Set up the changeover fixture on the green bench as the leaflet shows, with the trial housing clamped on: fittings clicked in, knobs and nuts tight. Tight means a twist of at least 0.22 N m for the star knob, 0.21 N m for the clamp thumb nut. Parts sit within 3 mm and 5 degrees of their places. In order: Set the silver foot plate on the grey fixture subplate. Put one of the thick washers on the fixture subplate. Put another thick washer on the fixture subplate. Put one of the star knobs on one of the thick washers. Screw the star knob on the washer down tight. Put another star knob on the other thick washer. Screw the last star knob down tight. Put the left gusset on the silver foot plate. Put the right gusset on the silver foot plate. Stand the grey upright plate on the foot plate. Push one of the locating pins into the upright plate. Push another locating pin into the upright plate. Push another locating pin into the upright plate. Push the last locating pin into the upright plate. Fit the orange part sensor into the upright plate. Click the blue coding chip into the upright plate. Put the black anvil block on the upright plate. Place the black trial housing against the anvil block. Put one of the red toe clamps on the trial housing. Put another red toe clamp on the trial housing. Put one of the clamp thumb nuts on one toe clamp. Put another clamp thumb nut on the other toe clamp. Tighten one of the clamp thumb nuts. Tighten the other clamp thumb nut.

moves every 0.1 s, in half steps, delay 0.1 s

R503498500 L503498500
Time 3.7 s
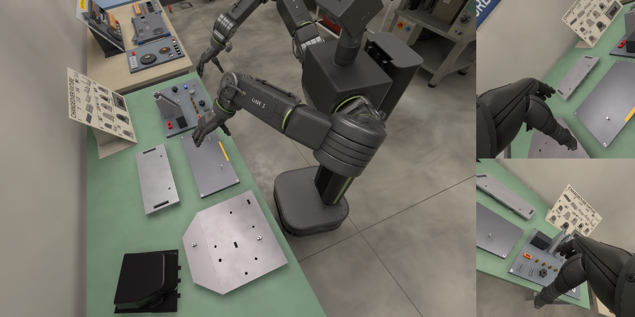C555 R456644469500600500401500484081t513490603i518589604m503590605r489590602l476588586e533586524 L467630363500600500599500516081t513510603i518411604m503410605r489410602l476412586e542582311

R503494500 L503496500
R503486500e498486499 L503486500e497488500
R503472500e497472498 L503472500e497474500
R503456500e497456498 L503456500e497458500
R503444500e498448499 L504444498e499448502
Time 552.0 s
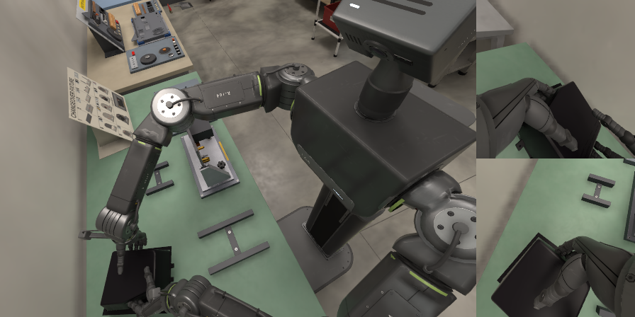C555 R401665282481572433482565574081t512489603i518587605m503589605r489590602l476588586e453590352 L415666263425529560544454577081t513511603i518411604m503409605r489410603l477413586e530635233

Li500500499m500514502
hold
Rm499490501 Li500499499m500515502
hold
Li500499499
Lm501516502
hold
Li501499499
Rm499491501 Li501499499m501517502
hold
Li500499499
Li500498499m500518502
hold
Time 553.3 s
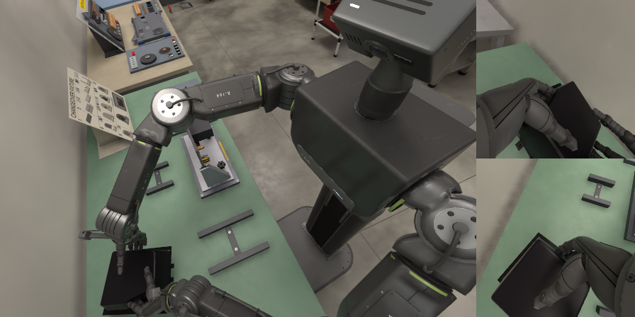C555 R401665281481572433482565574081t512489603i518587605m503589605r489590602l476588586e453590352 L415666263425529560544454577081t513511603i518409604m503409605r489410603l477413586e530635233

hold
hold
Lm501519502
hold
Rm499492501
Li500498498m500520502
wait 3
Lm501520502
Lm501521502
Li500497498
Li500497498
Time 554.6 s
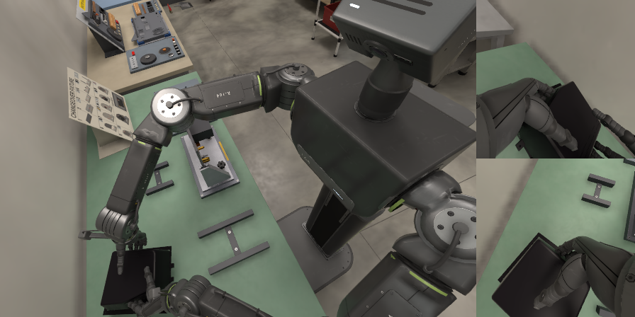C555 R401665282481572433482565574081t512489603i518587605m503590605r489590602l476588586e453590352 L415666263425529560544454577081t513511603i518409604m503409605r489410603l477413586e530635233

Li500497498
hold
Lm500521501
Lm500522501
Li500497498
Rm499492502 Li500497498
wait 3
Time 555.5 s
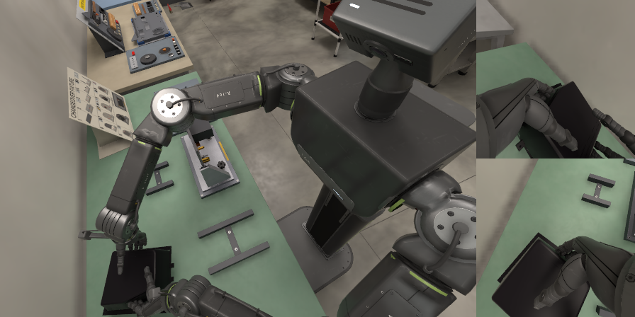C555 R401665282481572433482565574081t512489603i518587605m503590605r489590602l476588586e453590352 L415666263425529560544454577081t513511603i517409603m503410605r489410603l477413586e530635233

hold
Rm499491501 Lm501522501
hold
Li501497498
Li501497498
hold
Rm499491501 Li500497498
Li500497498
Li500497498
Li500497498
Li500497498
Li500497498m500522502
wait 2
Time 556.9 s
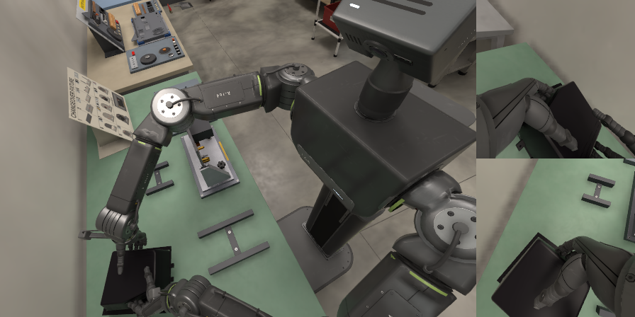C555 R401665282481572433482565574081t512489603i518587605m503590605r489590602l476588586e453590352 L415666263425529560544454577081t513511603i518409604m503410605r489410603l477413586e530635233

Li500499500m501523501
Li500501500
Li500501501
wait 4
Li500501501
hold
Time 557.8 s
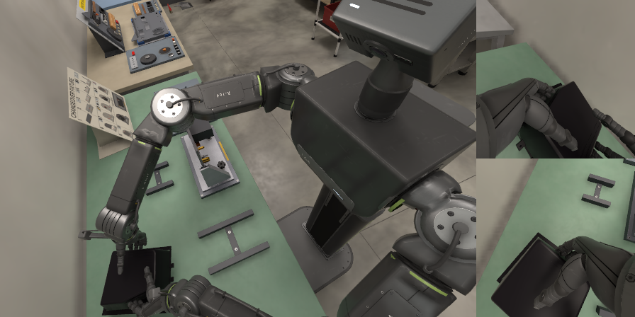C555 R401665282481572433482565574081t512489603i518587605m503590605r489590602l476588586e453590352 L415666263425529560544454577081t513511603i518410604m504410605r489410603l477413586e530635233

Li500502501
R509498491 Lm500522501
hold
hold
hold
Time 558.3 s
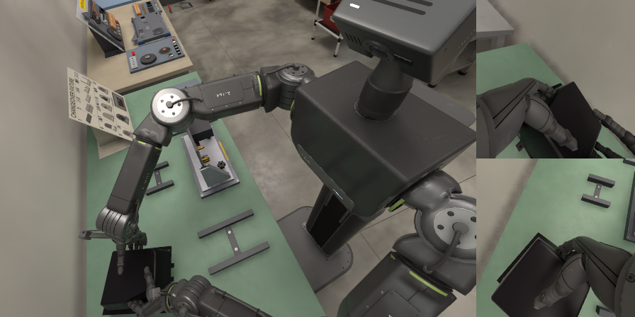C555 R401665282481572433482564574081t512489603i518587605m503590605r489590602l476588586e453590352 L415666263425529560544454577081t513511603i518411604m503411605r489410603l477413586e530635233

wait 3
Rm499490501
hold
Lm500521500
hold
hold
Lm501520501
hold
hold
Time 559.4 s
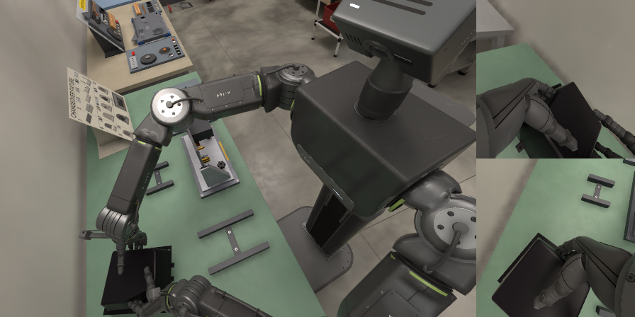C555 R401665282481572433482564574081t512489603i518587605m503590605r489590602l476588586e453590352 L415666263425529560544454577081t513511603i518411604m503411605r489410603l477413586e530635233

Lm500519501
hold
Ri500488502
hold
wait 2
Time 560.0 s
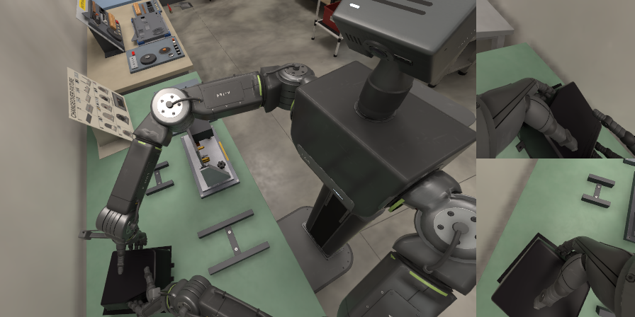C555 R401665282481572433482564574081t512489603i518587604m504590605r489590602l476588586e453590352 L415666263425529560544454577081t513511603i518411604m503411605r489410603l477413586e530635233

Ri499488503 Lm500518502
hold
Li501501500
hold
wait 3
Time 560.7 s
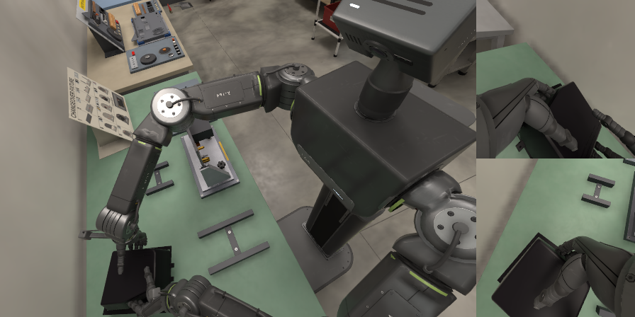C555 R402665282481572433482564574081t512489603i518588605m504590605r489590602l476588586e453590352 L415666263425529560544454577081t513511603i518412604m503411606r489410603l477413586e530635233

Lm501518501
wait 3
Li500499500
Rm498490502 Lm500517501
Li499499500
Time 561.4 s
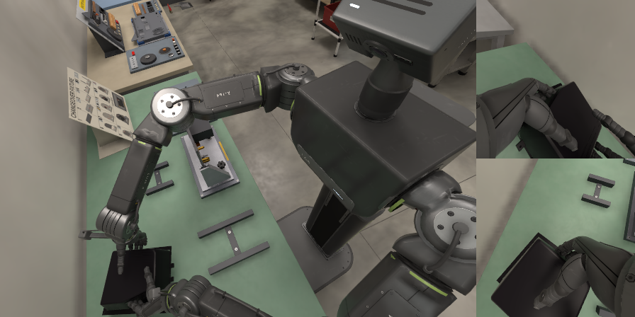C555 R401665282481572433482564574081t512489603i518588605m504590605r489590602l476588586e453590352 L415666263425529560544454577081t513511603i518411604m504411605r489410603l477413586e530635233

Ri499488502
Lm500518501
hold
Rm499490501
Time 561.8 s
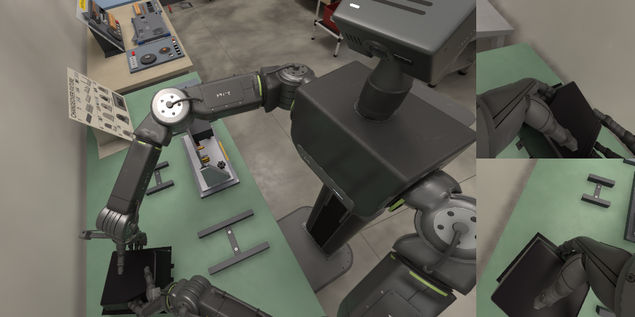C555 R402665282481572433482565574081t512489603i518587604m503590605r489590602l476588586e453590352 L415666263425529560544454577081t513511603i518410604m504410605r489410603l477413586e530635233

Li500502501
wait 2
Li500503501 B499500500
Lm500519502 B497500499
Rm499491501 B495500499
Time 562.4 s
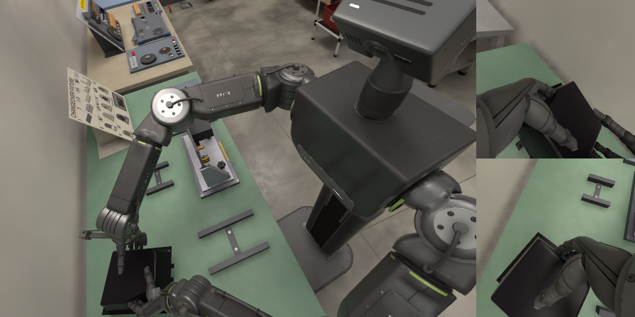C555 R402665282481572433482565574081t512489603i518587604m503589605r489590602l476588586e453590352 L415667263425529560544454577081t513511603i518410604m504410605r489410603l477413586e530635233

Li500503501 B494501499
B493501499
B492501499
Lm500519501 B491500499
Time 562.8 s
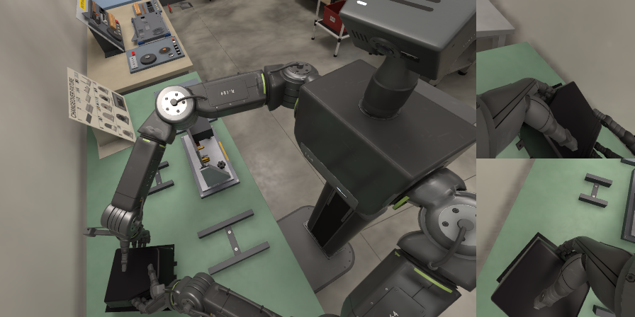C555 R404664283480572433482565574081t512489603i518587604m503589605r489590602l476588586e455590354 L418666264426529560544454577081t513511603i518410604m503410605r489410603l477413586e532635234

Li500503501 B491500498
B490501498
Li500504501 B489501498
B489501498
